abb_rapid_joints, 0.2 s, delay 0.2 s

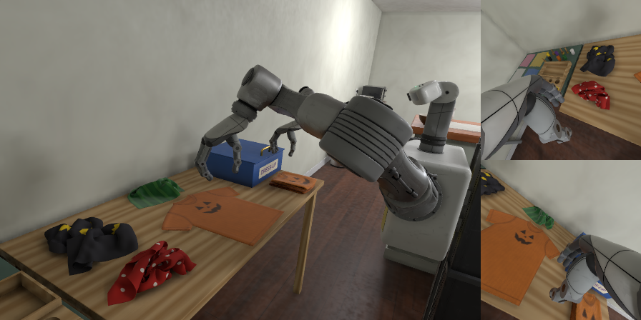R joints 74 61 -41 112 -113 97 -121, 582 -173 1052, 0 0 -100, 100 0 0, 56, tips 13 14 134, 25 86 135, 6 86 135, -11 86 131. L joints 141 97 -118 128 93 -93 98, 504 419 1148, -9 -11 -99, -65 -75 14, 55, tips 13 -16 134, 25 -87 136, 6 -86 135, -11 -87 131. Torso joints 628. Base. Camera 85 1065 1426, 47 -83 -31, -86 -51 7
T_ROB_R: MoveAbsJ [74.4,61.2,-40.8,112.0,-112.8,96.9,-120.9], vmax, fine, tool0;
T_ROB_R: g_MoveTo 55.7;
T_ROB_R: Set_thumb [12.7,14.4,134.0];
T_ROB_R: Set_index [24.7,86.4,135.2];
T_ROB_R: Set_middle [6.4,86.3,135.4];
T_ROB_R: Set_ring [-11.3,86.5,131.4];
T_ROB_L: MoveAbsJ [140.9,97.3,-118.4,127.9,92.6,-92.9,97.8], vmax, fine, tool0;
T_ROB_L: g_MoveTo 54.6;
T_ROB_L: Set_thumb [12.9,-15.6,133.8];
T_ROB_L: Set_index [24.8,-86.6,135.5];
T_ROB_L: Set_middle [6.5,-86.3,135.4];
T_ROB_L: Set_ring [-11.3,-86.6,131.3];
Set_torso [627.7];
Set_base [0.0,0.0,0.0];

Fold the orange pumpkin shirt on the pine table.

T_ROB_R: MoveAbsJ [72.0,60.7,-42.0,114.1,-114.9,95.3,-119.4], vmax, fine, tool0;
T_ROB_R: g_MoveTo 49.2;
T_ROB_R: Set_thumb [13.1,18.1,133.8];
T_ROB_R: Set_index [24.6,83.7,135.2];
T_ROB_R: Set_middle [6.4,83.6,134.9];
T_ROB_R: Set_ring [-11.3,84.1,131.3];
T_ROB_L: MoveAbsJ [135.4,89.4,-120.4,132.7,86.0,-77.6,96.0], vmax, fine, tool0;
T_ROB_L: g_MoveTo 50.5;
T_ROB_L: Set_thumb [13.5,-18.1,133.6];
T_ROB_L: Set_index [24.8,-84.3,135.5];
T_ROB_L: Set_middle [6.5,-84.7,135.3];
T_ROB_L: Set_ring [-11.3,-83.5,131.3];
Set_base [-0.1,0.1,0.0];
